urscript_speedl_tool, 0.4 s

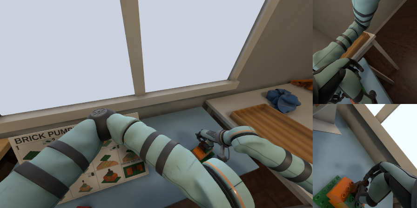R 222 474 267, 0 100 5, -49 -4 87, 9, tips 14 23 90, 15 51 92, 6 38 53. L 190 389 57, 0 100 0, -95 0 -31, 36, tips 13 -6 95, 13 -73 96, 5 -36 62. Base. Head -1 28. Camera 567, 0 64 77, 100 0 0

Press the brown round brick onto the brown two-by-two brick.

speedl(in_tool([0.000, 0.000, 0.000, 0.00, 0.00, 0.00]), a=5) # right
rq_move(214) # right
set_thumb([0.000, -0.002, 0.001]) # right
set_index([-0.002, 0.011, 0.002]) # right
set_middle([0.000, -0.005, 0.015]) # right
speedl(in_tool([0.000, 0.000, 0.000, 0.00, 0.00, 0.00]), a=5) # left
rq_move(140) # left
set_thumb([0.000, 0.000, 0.000]) # left
set_index([0.000, 0.000, 0.000]) # left
set_middle([0.000, 0.000, 0.000]) # left
set_base([0.000, 0.000, 0.000])
set_head([0.00, 0.00])
